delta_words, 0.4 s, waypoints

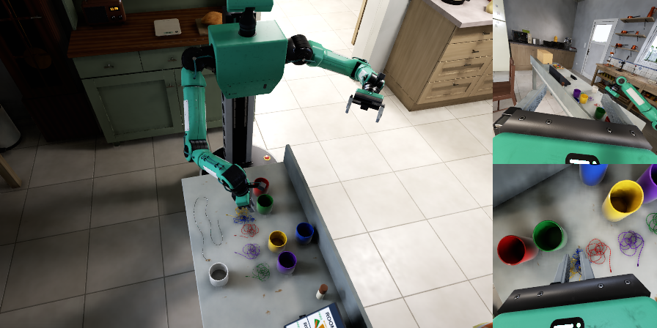R 49 1140 754, 35 94 -1, -4 0 -100, 19. L 482 851 1007, -41 7 -91, -91 -3 40, 110. Camera 1228, 2 76 65, 100 -2 0

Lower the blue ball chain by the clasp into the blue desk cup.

R right 13 down 34 near 3 ccw 7 L right 0 tipaway 0
